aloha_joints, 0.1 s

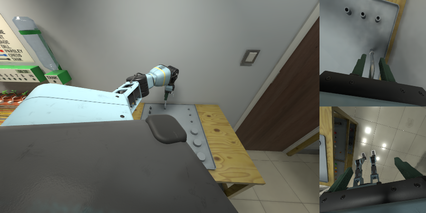R joints 105 39 -56 131 -71 116 -85, 325 -168 348, 0 0 -100, 0 -100 0, 110. L joints 84 64 -61 43 -109 92 -50, 444 702 128, -15 8 -99, 45 89 0, 35. Torso joints 461. Base. Head 66 39. Camera 114 78 609, 32 71 -63, 91 -41 0
[1.475, 1.110, -1.064, 0.748, -1.910, 1.613, -0.872, 0.32, 1.837, 0.682, -0.976, 2.280, -1.246, 2.016, -1.488, 1.00, 0.461, 0.000, 0.000, 0.000, 1.151, 0.686]

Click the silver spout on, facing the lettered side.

[1.475, 1.109, -1.064, 0.747, -1.910, 1.613, -0.873, 0.00, 1.836, 0.682, -0.976, 2.280, -1.246, 2.016, -1.488, 1.00, 0.461, 0.000, 0.000, 0.000, 1.151, 0.686]
